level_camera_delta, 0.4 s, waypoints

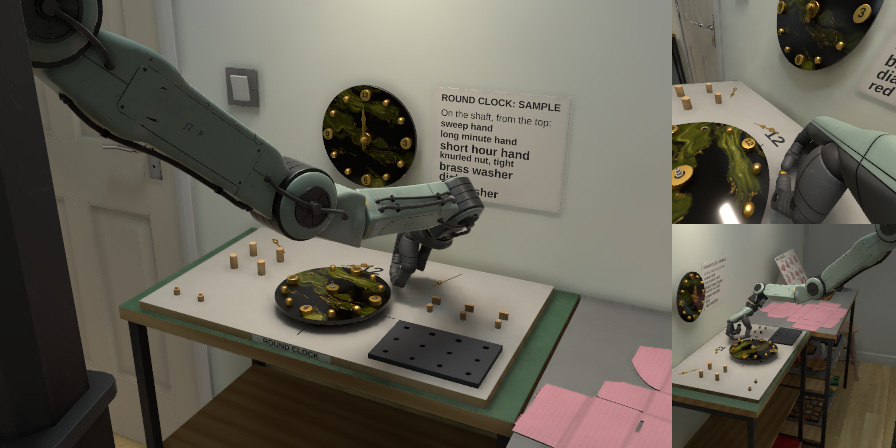R 99 632 1256, -35 94 2, 4 0 100, 0, tips 22 41 128, 25 67 131, 8 53 79, -13 50 70. Base. Camera 1517, -1 38 93, 100 2 0

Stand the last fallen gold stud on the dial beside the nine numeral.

R500485500500500500500t500503499i501496498m500500499r500501500 B500500500
